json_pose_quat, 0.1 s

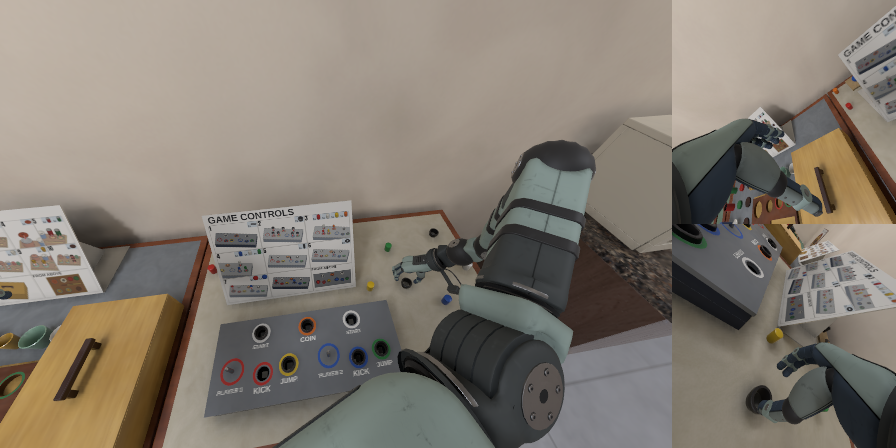R 301 -403 857, 0 1 -100, 72 70 0, 45, tips 12 11 105, 20 68 106, 6 67 105, -8 34 55. L 437 330 1196, 1 1 -100, -100 -1 -1, 81, tips 13 10 103, 18 -89 104, 3 -89 105, -11 -90 102. Base. Head -30 49. Camera 120 -39 1518, 57 -32 -76, -49 -87 0
{"right": {"position": [0.301, -0.403, 0.857], "rotation": [0.003, -0.389, -0.921, -0.002], "gripper": 0.045, "thumb": [0.012, 0.011, 0.105], "index": [0.020, 0.068, 0.106], "middle": [0.006, 0.067, 0.105], "ring": [-0.008, 0.034, 0.055]}, "left": {"position": [0.437, 0.330, 1.196], "rotation": [0.005, -0.709, 0.705, 0.000], "gripper": 0.081, "thumb": [0.013, 0.010, 0.103], "index": [0.018, -0.089, 0.104], "middle": [0.003, -0.089, 0.105], "ring": [-0.011, -0.090, 0.102]}, "base": [0.000, 0.000, 0.000], "head": [-0.516, 0.858]}

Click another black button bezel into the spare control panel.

{"right": {"position": [0.300, -0.416, 0.842], "rotation": [0.000, -0.416, -0.909, -0.001], "ring": [-0.008, 0.034, 0.056]}}
